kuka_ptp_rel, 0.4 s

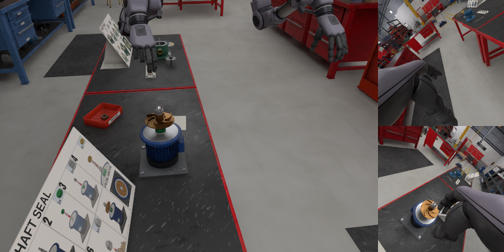R joints -4 19 129 14 -87 12, 432 -326 1151, -1 0 -100, 100 -1 -1, 43, tips 15 18 124, 23 76 125, 5 76 126, -11 40 66, -27 38 59. L joints 14 12 109 11 -86 4, 532 326 1150, 0 0 -100, -100 0 0, 96, tips 15 12 123, 26 -105 124, 5 -106 125, -16 -106 122, -40 -102 103. Torso joints 699. Base. Camera 1353 -480 1520, -79 25 -56, 31 95 -1

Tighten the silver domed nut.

END
